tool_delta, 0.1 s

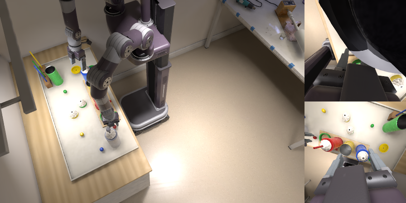R -446 998 779, -15 97 -21, -81 0 58, 80. L -247 1237 490, 0 100 1, -98 0 -21, 39. Base. Camera 2101, 0 88 47, 100 0 0

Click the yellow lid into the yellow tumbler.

R483551513496501514514 L500500500 B500500500
